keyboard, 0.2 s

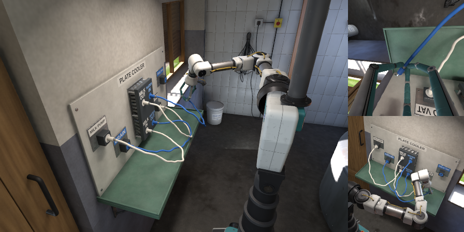R 58 625 1284, -18 94 29, -76 5 -65, 3, tips 0 -13 198, 3 4 199, -2 6 195. Base. Camera 782, -2 50 86, 100 4 0

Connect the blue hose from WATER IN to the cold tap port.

> a4 r35 w10 i1 q12 l1 z69
